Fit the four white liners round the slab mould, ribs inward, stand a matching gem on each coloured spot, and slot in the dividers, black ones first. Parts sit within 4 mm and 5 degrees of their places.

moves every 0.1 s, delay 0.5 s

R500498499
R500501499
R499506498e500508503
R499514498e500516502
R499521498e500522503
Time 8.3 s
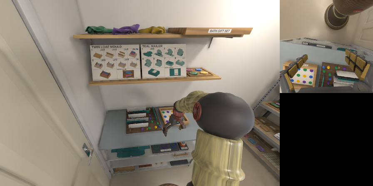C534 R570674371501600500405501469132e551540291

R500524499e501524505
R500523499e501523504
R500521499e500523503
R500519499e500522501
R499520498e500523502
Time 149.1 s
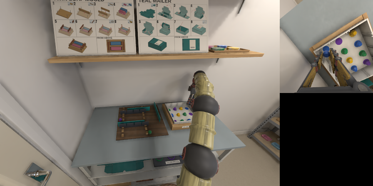C534 R623646432500600500459500409026e579574336

R499520498
R499509498
hold
R500499498
hold
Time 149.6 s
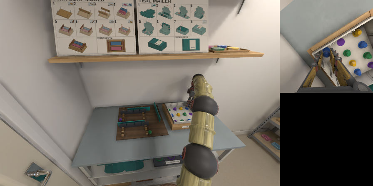C534 R623655432500600500459500409026e579576337

hold
R499498499500500500510
R499498499500500500505
hold
hold
R499497498
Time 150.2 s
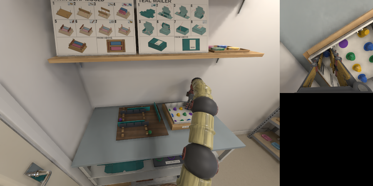C534 R623662432500600500459500409026e580577337

R499490498
R499480498
R499464498
R497453497500500500506
R485457489500497500500
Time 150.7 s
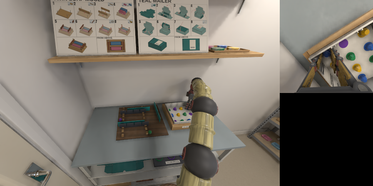C534 R623662432500600500459500409031e580577337

R471471480500494500500
R456486471500492500500
R448496466500490500500
R444503462500489500500
R444503462500489500500
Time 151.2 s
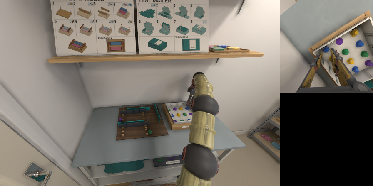C534 R622647431500600500460500409031e579574336

R444502462499489501500
R444503463499489501500
R443504463499488501500
R443503463499488501500
R443502462499489501500
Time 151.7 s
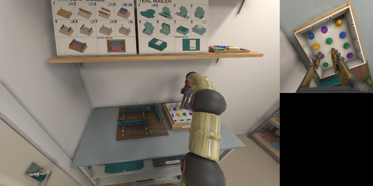C534 R599643416501600501475501403037e566556320

R444503462499489501500
R444504463500489501500
R444507463500489501500
R444511464499489501500
R446515465499489501500
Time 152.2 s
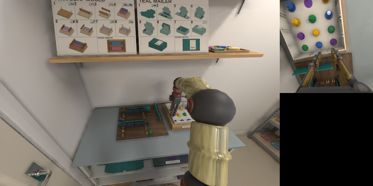C534 R570646398501600500496500400037e552544301

R452516468499490501500
R459514473500492501500
R470511480500494501500
R480507487499496501500
R490502494
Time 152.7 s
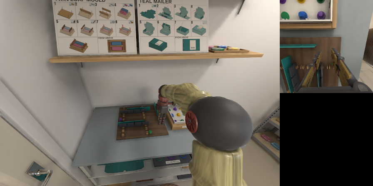C533 R541651379501600500516500401037e543538285

hold
R501498499500500501500
hold
R501500500
R501508500
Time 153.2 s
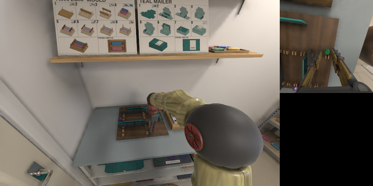C533 R524657369501600500527500404037e540538278

R501515499
R501518498
R501515499500500500483
R501509499
R501504500
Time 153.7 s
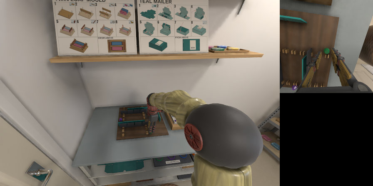C533 R524657368500600500527500404037e540538278

hold
hold
hold
hold
R501498499500500500492
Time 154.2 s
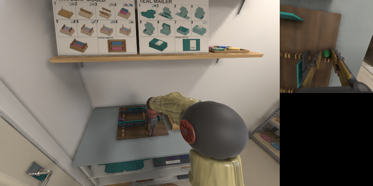C534 R524665368500600500527500404036e539539281

hold
hold
hold
hold
hold
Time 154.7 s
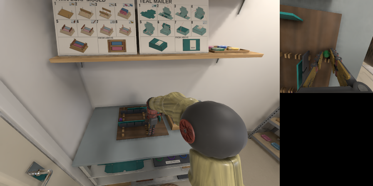C534 R524665368500600500527500404026e539539282

R501500499
R502500499
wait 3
R501489499
R501478499
R500463500
R501456501
R507456507
R515463515
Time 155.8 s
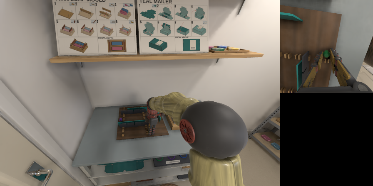C534 R525665368500600500527500404026e539539282

R526478529500501500500
R535493540500502500500
R540502545500502500500
R541502545501502500500
R541501544
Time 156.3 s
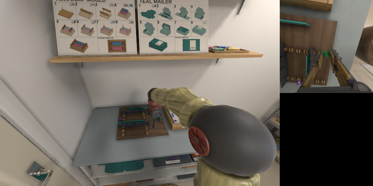C533 R526647370500600500527500404026e541536275

R540502544502502499500
R539502544501502499500
R539502545501502499500
R540502545501502499500
R539503544501502499500
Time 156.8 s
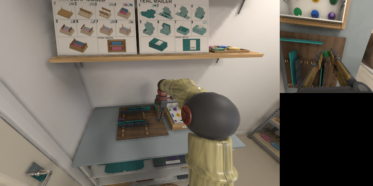C534 R544644390499600499524499403026e543539290

R535502539501502500500
R530501534
R522500525502501499500
R514499516
R506499507
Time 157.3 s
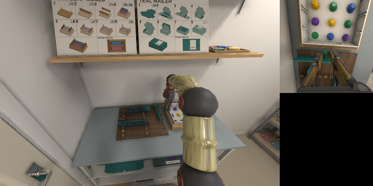C534 R565645413500600499521499402026e550548311

hold
hold
hold
hold
hold
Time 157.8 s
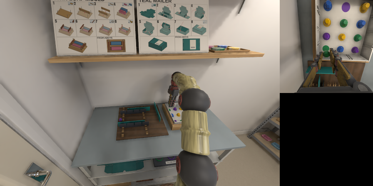C534 R577647427500600500519500402026e556558325

R498498499
hold
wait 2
R499511498
R499524498
R499532498
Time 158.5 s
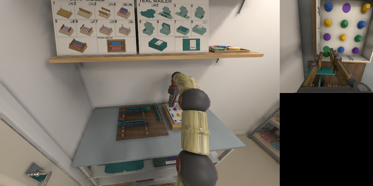C534 R577647427500600500519500402026e557558326

R499530499
R499521499
R499511498
hold
hold
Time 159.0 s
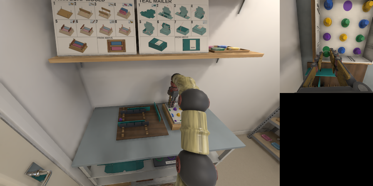C534 R577652428500600500519500402026e557559327

hold
hold
R500499499500500500510
R500499499500500500505
hold
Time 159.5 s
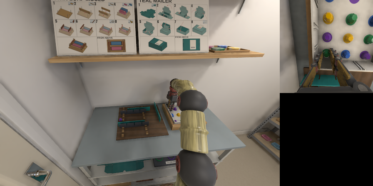C534 R576662427500600500519500402026e557561328

hold
hold
hold
R499498499
hold
R499494499
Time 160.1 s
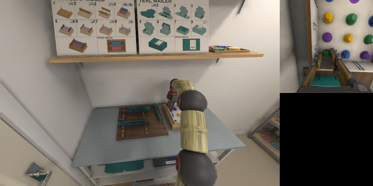C534 R577662427500600500519500402034e557562329

R500486498
R500472498
R500457498
R490453496500501500506
R475462493500502500500
R456480488499503500500
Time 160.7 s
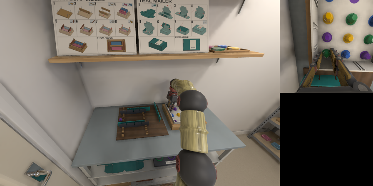C534 R576661427500600500519500402031e557562328

R443493485499504500500
R435500483500504500500
R434503482500504500500
R434503482500505500500
R434503483500505501500
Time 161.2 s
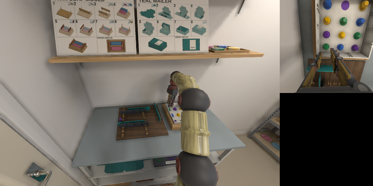C534 R572644426500600500518500402031e554556324

R434503482499505501500
R434503482499505501500
R434503482500504501500
R435503483500504501500
R435503483500504501500
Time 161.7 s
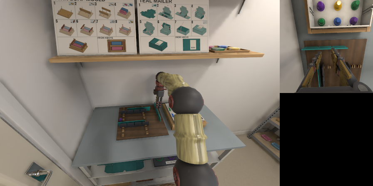C534 R544643419501600500512500401037e542550316

R435505483500505501500
R436510483500505501500
R437515483499504501500
R442518484499504501500
R448517486500504501500
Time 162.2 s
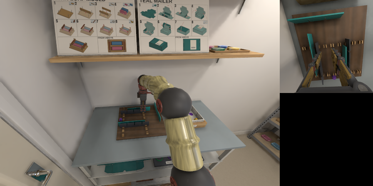C534 R507646410501600500502500400037e530549311

R459513489500503501500
R472508492500502501500
R485504496
hold
R500498499
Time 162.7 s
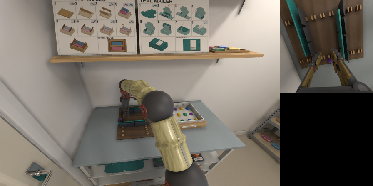C534 R474652402501600500494500400037e517552312

hold
hold
hold
hold
R503498500
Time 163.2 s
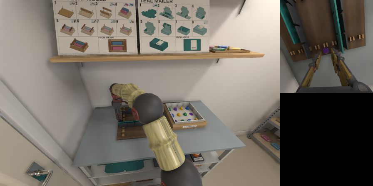C534 R460657399501600500491500400037e511555312

hold
hold
hold
R501507500500501500500
R501516500500502500500
R502520500
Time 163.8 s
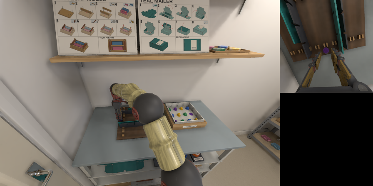C534 R461657399500600500491500400037e511555312

R501515500500500500483
R502509499
R501504498
hold
R501498499
hold
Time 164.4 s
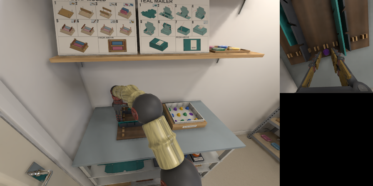C534 R461663399500600500489500401037e510556314

hold
R501499499500500500492
hold
hold
R501488499
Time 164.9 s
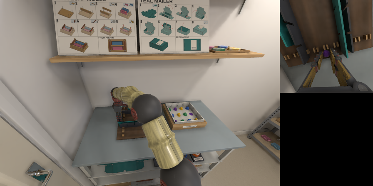C534 R461665399500600500490500401027e510557315

R501477499
R501463500
R503456499
R511452501
R523459501
R542475503500501501500
R557491505
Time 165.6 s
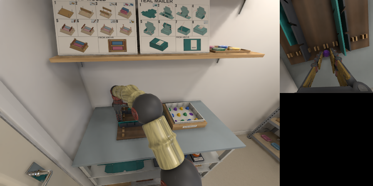C534 R461660399500600500490500401026e510556313

R565499506
R566500506
R565500506
R565500505500501499500
R565500505
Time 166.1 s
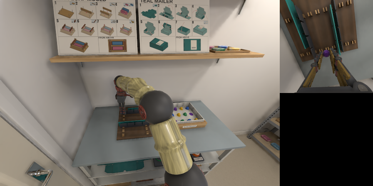C534 R473642400499600500489500401026e517550309

R565500505
R565500506
R565500506501501499500
R564500506
R564500505
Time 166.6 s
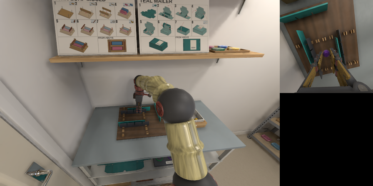C534 R506643403499600500488500401026e530546305

R564500505
R565500506500501499500
R565500506
R564500506
R563500505
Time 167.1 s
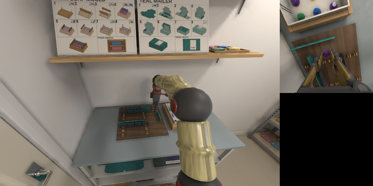C534 R539644406499600500487500401026e541545305

R563500505
R563500505501501499500
R564499505
R563499505
R562500505500501499500
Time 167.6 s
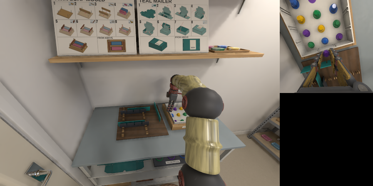C534 R572645409499600500486500401026e552547309

R556500505
R549499504
R536499502
R523499501
R510498500
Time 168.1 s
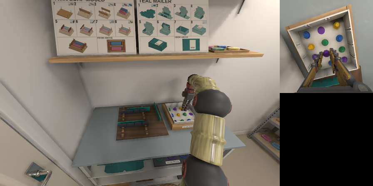C534 R605645412499600500485500401026e565553316

hold
hold
hold
hold
hold
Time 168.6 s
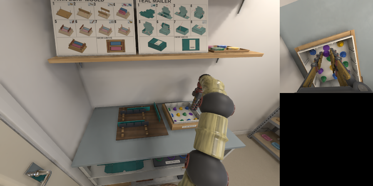C534 R625646413499600500484500401026e576560321

hold
R498498498
hold
R498498498
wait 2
R499513499
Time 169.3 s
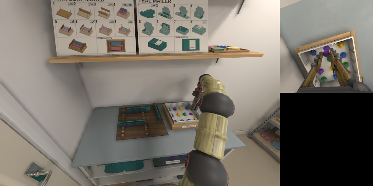C534 R625646414500600500484500401026e577560322

R499527498
R499535498
R500529499
R499520498
R499510498
R499501499
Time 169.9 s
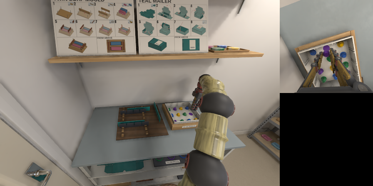C534 R625647414500600500484500401026e577561322

hold
R500499499
hold
R500499499500500500510
R500499499500500500505
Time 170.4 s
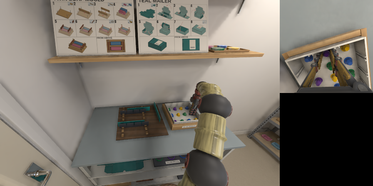C534 R624662413500600500485500401026e577564323

hold
hold
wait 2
R499496498
R499489498
R499480499
